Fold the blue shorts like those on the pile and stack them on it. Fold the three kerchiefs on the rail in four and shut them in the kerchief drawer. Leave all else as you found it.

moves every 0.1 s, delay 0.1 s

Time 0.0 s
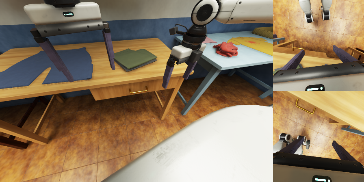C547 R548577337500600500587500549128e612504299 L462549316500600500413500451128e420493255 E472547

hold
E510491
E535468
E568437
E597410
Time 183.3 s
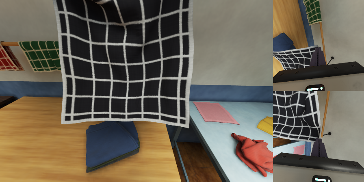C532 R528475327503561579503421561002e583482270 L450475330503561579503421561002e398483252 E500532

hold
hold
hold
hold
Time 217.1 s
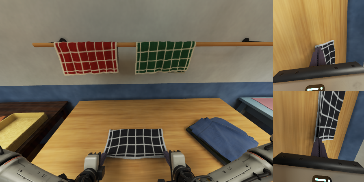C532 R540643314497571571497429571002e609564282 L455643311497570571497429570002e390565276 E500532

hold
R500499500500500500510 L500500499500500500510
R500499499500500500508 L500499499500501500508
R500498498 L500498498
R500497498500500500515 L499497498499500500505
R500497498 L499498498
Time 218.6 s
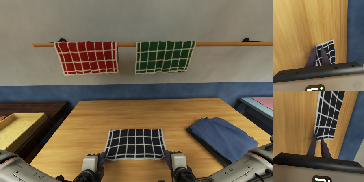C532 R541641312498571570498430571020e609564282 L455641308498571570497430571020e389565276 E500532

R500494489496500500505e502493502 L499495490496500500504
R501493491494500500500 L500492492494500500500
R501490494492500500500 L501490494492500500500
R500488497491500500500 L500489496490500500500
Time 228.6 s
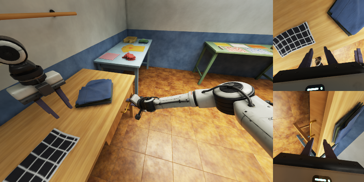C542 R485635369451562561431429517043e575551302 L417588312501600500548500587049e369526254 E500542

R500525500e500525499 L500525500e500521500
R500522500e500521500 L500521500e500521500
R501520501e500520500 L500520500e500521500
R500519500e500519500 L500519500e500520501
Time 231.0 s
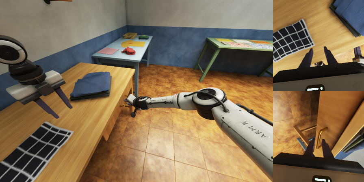C542 R477645378451563560431430517031e560558301 L417587312501600500548500587049e369528254 E500542

hold
R500500501501500500500
R500500500
hold
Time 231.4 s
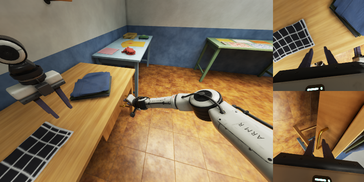C542 R477645379451563560431429517031e558559301 L417587312501600500548500587049e369528254 E500542

R500500500500500500469
R500500500
hold
hold
hold
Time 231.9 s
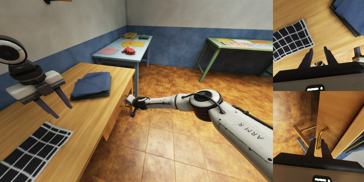C542 R477645379451562560431429517012e558560301 L417587312501600500548500587049e369528254 E500542

hold
R502500499
R505500498
R511501497
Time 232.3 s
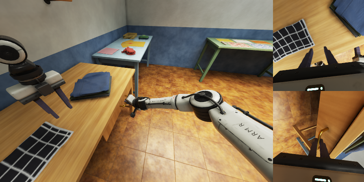C542 R477645379450562561431429516012e559560301 L417587311501600500548500587049e369528254 E500542

R517501495
R522501494
R522501494
R522501494
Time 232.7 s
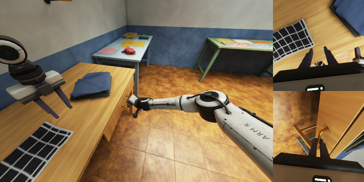C542 R481645378450562561431429515012e564560300 L417587311501600500548500587049e369528253 E500542

R522501493
R522501493
R522501493
R522501493
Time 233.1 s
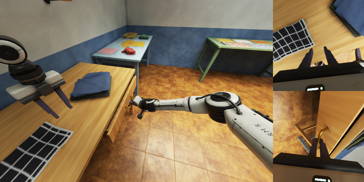C542 R488645376450561561431429515012e573561299 L417587311501600500548500587049e370528253 E500542

R521501493
R521501493
R522501492
R522501492
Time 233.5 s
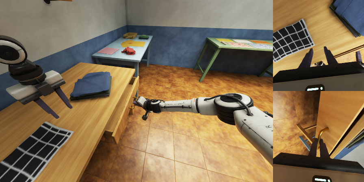C542 R496645375450561561431429515012e580561298 L417587311501600500548500587049e370528253 E500542

R521501492
R521501492498501500500
R521501492
R522501492
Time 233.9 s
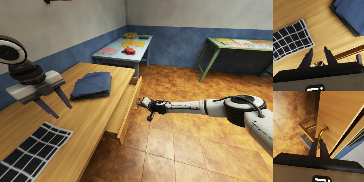C542 R503645373450561561431429515012e587561296 L417587311501600500548500587049e370528253 E500542

R522501491
R522501491
R521501491
R521501491
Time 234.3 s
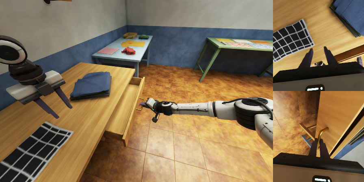C542 R510645371450561561432429515012e594560293 L417587311501600500548500587049e370528253 E500542

R521501491
R521501491
R521502491
R521502490
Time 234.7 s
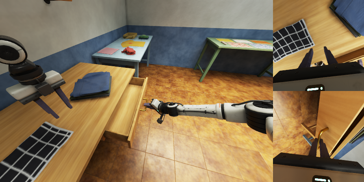C542 R518645370450561561432429515012e599560290 L417587311501600500548500587049e370528253 E500542

R521502490
R521502490
R521502490
R521502490
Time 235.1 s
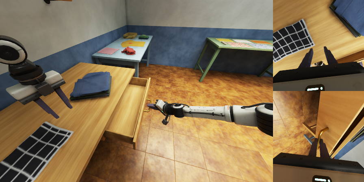C542 R525645368450561561432429515012e605559287 L417587311501600500548500587049e370528253 E500542

R521502489
R519502490
R516502490
R511502491
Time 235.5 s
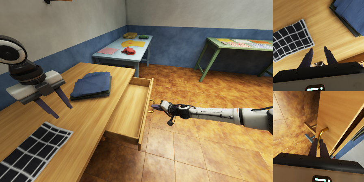C542 R532645366450561561432429515012e609559283 L417587311501600500548500587049e369528253 E500542

hold
R504502493
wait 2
R505502493
R506502493
R508502492
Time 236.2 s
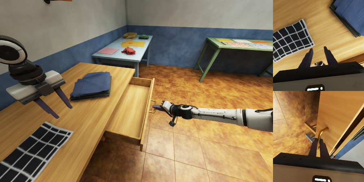C542 R534645366450561561432429515012e611559282 L417587311501600500548500587049e370528253 E500542

R509502492
R510502492
R510502492
R510502492
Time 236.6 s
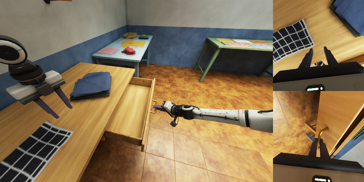C542 R536645365450561561432429515012e612559281 L417587311501600500548500587049e370528253 E500542

R510502492
R510502492
R511502492
R511502492
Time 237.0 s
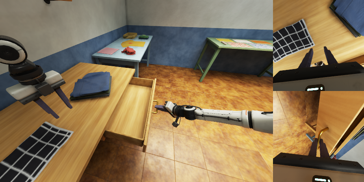C542 R538645365450561561432429515012e613558280 L417587311501600500548500587049e370528253 E500542

R510502492
R510502492
R510502492
R511502492
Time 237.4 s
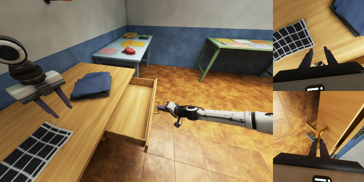C542 R541645364450561561432429515012e615558279 L417587311501600500548500587049e370528253 E500542

R510501492
R510501492
R510501492
R510501492
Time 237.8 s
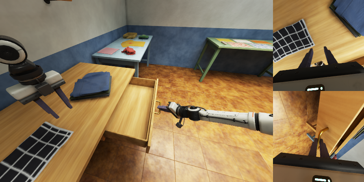C542 R543645364450561561432429515012e616558277 L417587311501600500548500587049e369528253 E500542

R510501492
R510501492
R510501492
R510501492
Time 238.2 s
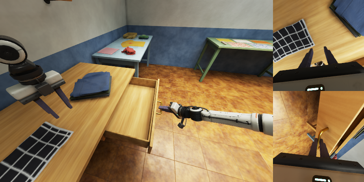C542 R546645363450561561432429515012e617558276 L417587311501600500548500587049e369528253 E500542

R510501492
R511501492
R511501492
R510501492
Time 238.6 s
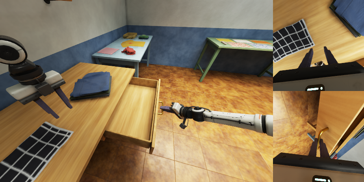C542 R548645362450561561432429515012e619557275 L417587311501600500548500587049e369528253 E500542

R510501492
R510501492
R510501492
R510501492
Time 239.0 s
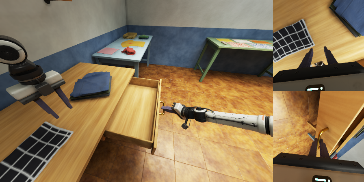C542 R551645362450561561432429515012e620557273 L417587311501600500548500587049e369528253 E500542

R511501492
R511501492
R510501492
R510501492
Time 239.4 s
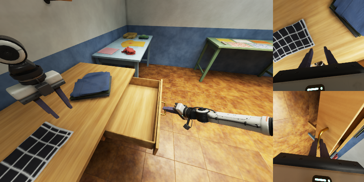C542 R553645361450561561432429515012e621557272 L417587311501600500548500587049e369528253 E500542

R511501492
R511501492
R511501492
R510501492
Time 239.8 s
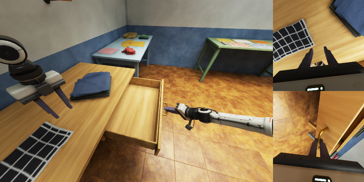C542 R556645361450561561432429515012e622557271 L417587311501600500548500587049e369528253 E500542

R510501492
R511501492
R511501492
R511501492
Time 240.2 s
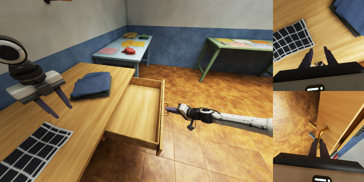C542 R558645360450561561432429515012e623557269 L417587311501600500548500587049e369528253 E500542

R511501492
R511501492
R511501492
R511501492
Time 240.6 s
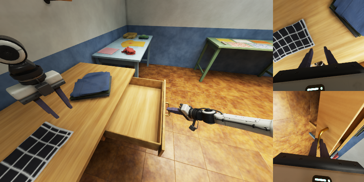C542 R560645360450561561432429515012e624556268 L417587311501600500548500587049e369528253 E500542

R511501492
R511501492
R511501492
R511501492
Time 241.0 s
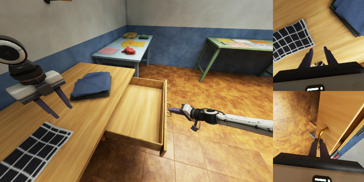C542 R563645359450561561432429515012e625556267 L417587311501600500548500587049e369528253 E500542

R511501492
R511501492
R511501492
R511501492
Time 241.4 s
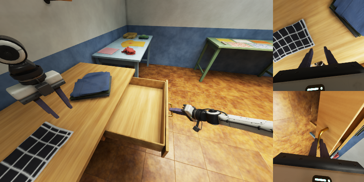C542 R565645358450561561432429515012e626556265 L417587311501600500548500587049e369528253 E500542

R511501492
R510501492
R508501492
hold
hold
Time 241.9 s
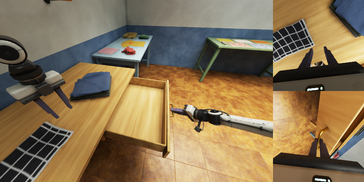C542 R567645358449561561432428515012e626556264 L417587311501600500548500587049e370528253 E500542

E498500
E484495
E458485
E426473
R509501493 E395462
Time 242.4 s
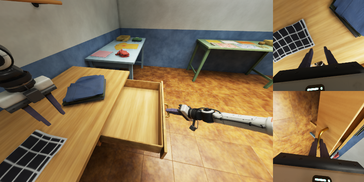C540 R554646364444561555431428508012e622557277 L409588302501600500539500592049e368528240 E494540

R509501494498502499500 E370453
R510501495 E354448
E347445
E351446
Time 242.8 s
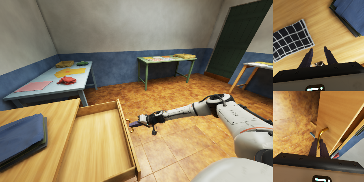C528 R474650370423561517437429470012e579561333 L385592241501600500484500599049e383532166 E462528

E364451
E386459
E416470
E451483
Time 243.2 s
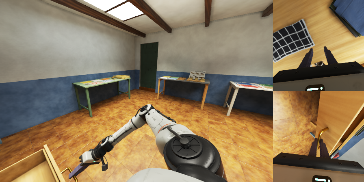C516 R402655332426561472463429440012e509565358 L397597175501600501433500574049e437537111 E429516

hold
hold
hold
hold
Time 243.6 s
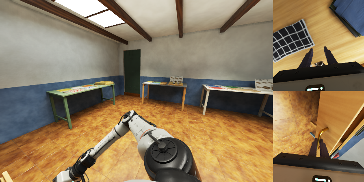C514 R390656319430561464471429436012e494566358 L404598163500600501425500566049e451538104 E422514

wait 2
E501500
E514505
E539514
E571525
E602537
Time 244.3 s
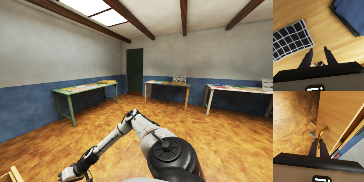C515 R395655325428561468467429438012e501566358 L401597169500600501428500570049e444537107 E425515

E628546
E645552
E653555
E650554
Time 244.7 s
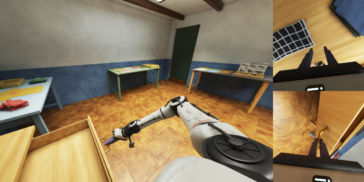C526 R455651365421561506441429462012e564562342 L384593225501600500471500596049e393534150 E454526

E638550
E616542
E587531
E553518
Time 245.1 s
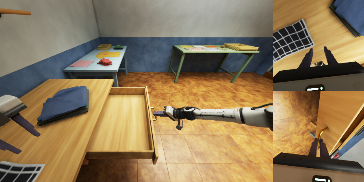C538 R543646367440561551430429503012e618557286 L404589294501600500532500595049e368529228 E489538

hold
hold
hold
hold
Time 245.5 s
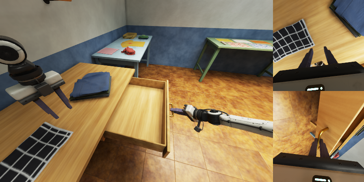C542 R567645358450561561432429515012e626556265 L417587311501600500548500587049e370528253 E500542

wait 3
R504501494
R499501496498503500500
R492501499498504500500
R483501502
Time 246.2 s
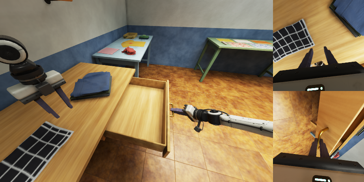C542 R567645358451562562431429516012e626556265 L417587312501600500549500587049e369528254 E500542

R474501504
R467501506498501502500 L499501500
R468501507499501502500
R470501507499500501500
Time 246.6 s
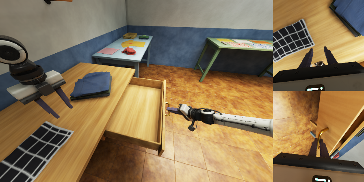C542 R559645360453562562430430516012e624556269 L417587312501600500549500587049e369528254 E500542

R471501507500500501500
R472501508 L500500502
R472501508501500501500
R472501508
